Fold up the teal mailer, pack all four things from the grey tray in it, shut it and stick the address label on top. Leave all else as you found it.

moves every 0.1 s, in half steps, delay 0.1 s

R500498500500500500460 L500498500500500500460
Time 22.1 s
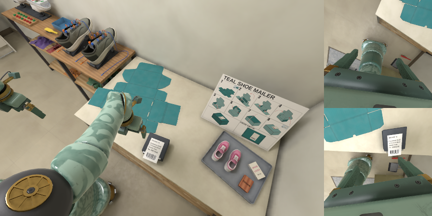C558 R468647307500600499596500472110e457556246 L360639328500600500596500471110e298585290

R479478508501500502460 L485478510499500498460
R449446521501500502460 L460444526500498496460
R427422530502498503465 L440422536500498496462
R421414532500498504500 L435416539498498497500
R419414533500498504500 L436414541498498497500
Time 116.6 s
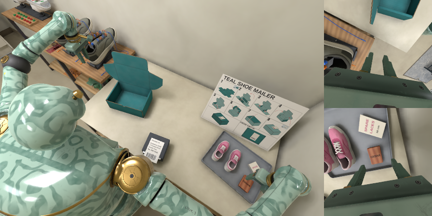C558 R607690258500600501573501431073e545635223 L391647420499600500467500406028e339617376

hold
R494540506500502500500
R490578511
R494588509499502498500e499518506
R497570502e502518506
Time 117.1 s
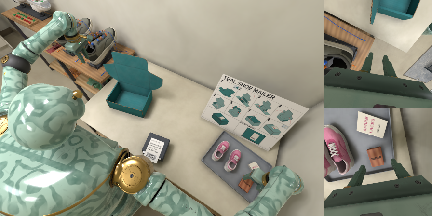C558 R606698259500600500572500431073e545636224 L391647420499600500467500406028e339617376

R499540498
R499514498
hold
hold
hold
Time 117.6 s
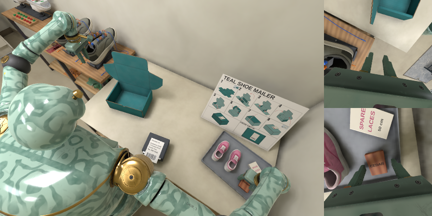C558 R605708260500600500572500430073e545639224 L391647420499600500467500406028e339616376

R500498500500500500460
R500498500500500500460
R500500500500500500460
R499500498500500500490
R499500498500500500490
R499500498500500500490
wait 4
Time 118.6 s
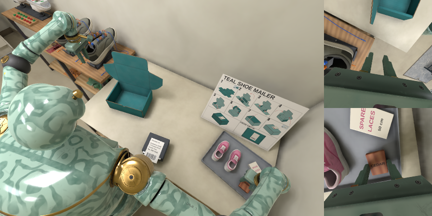C558 R605708260500600500572500430049e545638224 L391647420499600500467500406028e339616376

R497446502
R489396509
R461392532501500502500e493486481
R432420557501498502500
R411454576501492502500
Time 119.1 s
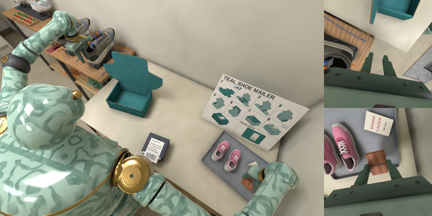C558 R600691264501600500572500430049e543636222 L391647420499600500467500406028e339616376

R399478583499488503500
R392488588501484502500e502494503
R392490590501484502500e509492511
R392488590501484502500e517490523
R391486589502484503500e524484534
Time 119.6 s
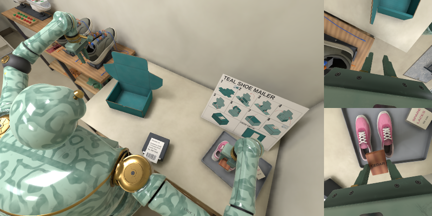C558 R572685288501600500580499440049e544632222 L391647420499600500467500406028e339616376

R389490587502484503500e528488548
R392490590501484502500e535486563
R390490591501484502500e539488580
R387488591501482502500
R388488588501482502500
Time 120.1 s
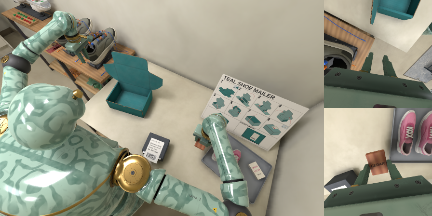C558 R547683308501600500587499450049e551629234 L391647420499600500467500406028e339616376

R389488590501484502500
R389488590502484503500
R388490588502484503500
R387488586501486502500e494476646
R387488586501488502500
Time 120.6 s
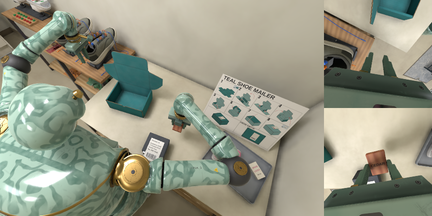C558 R520680330500600500593499463049e557625266 L391647420499600500467500406028e339616376

R388488588501492502500
R387490586
R387492586
R387496586
R388500585
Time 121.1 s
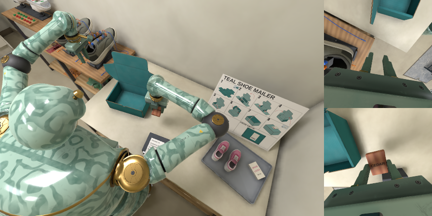C558 R493678353501600499595499467049e547619303 L391647420499600500467500406028e339617376

R390502584
R392502583
R399502576
R432500550
R469498522502498503500
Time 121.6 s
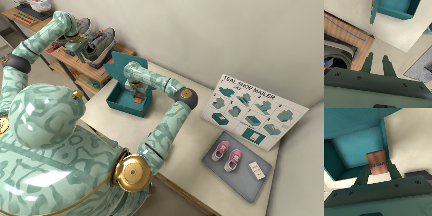C558 R467679374501600499595499467049e524618329 L391647420499600500467500406028e339617376

hold
hold
hold
hold
hold
